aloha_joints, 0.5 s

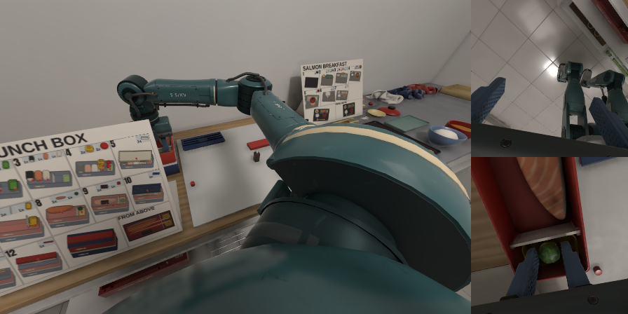R joints 91 43 -87 85 -89 93 74, 526 -239 92, 0 1 -100, -53 -85 -1, 30. L joints 122 85 -88 132 -64 113 -128, 273 330 223, 0 0 -100, 0 -100 0, 110. Torso joints 356. Base. Head -53 42. Camera 80 -67 441, 45 -59 -67, -80 -60 0
[2.134, 1.478, -1.539, 2.296, -1.114, 1.965, -2.229, 1.00, 1.580, 0.752, -1.525, 1.484, -1.561, 1.619, 1.296, 0.27, 0.356, 0.000, 0.000, 0.000, -0.927, 0.733]

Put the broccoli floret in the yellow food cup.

[2.134, 1.477, -1.539, 2.296, -1.114, 1.965, -2.229, 1.00, 1.578, 0.745, -1.525, 1.479, -1.562, 1.617, 1.298, 0.36, 0.356, 0.000, 0.000, 0.000, -0.926, 0.733]
